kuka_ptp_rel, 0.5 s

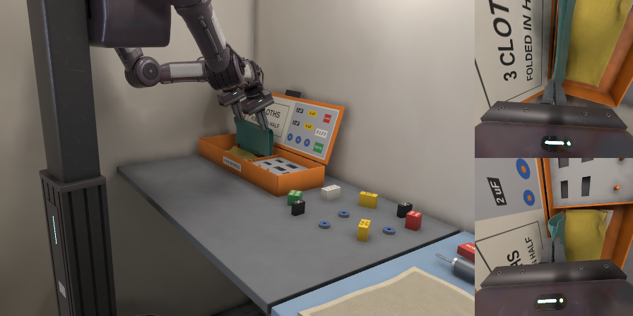R joints 34 -8 -41 56 -3 -74 -37, 605 37 947, 33 -6 -94, -93 16 -34, 3. L joints 22 -8 5 72 18 -73 59, 632 206 952, 34 -6 -94, -93 16 -34, 2. Torso joints 911. Base. Camera -460 -1049 1278, 63 73 -29, 76 -65 1

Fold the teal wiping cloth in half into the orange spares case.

R: PTP_REL {A1 -0.62, A2 0.14, A3 -1.22, A4 -1.87, A5 0.88, A6 2.84, A7 0.76}
R: GRIP(3.3)
L: PTP_REL {A1 -0.14, A2 -0.55, A3 1.31, A4 -2.80, A5 -1.04, A6 3.14, A7 -0.03}
L: GRIP(3.0)
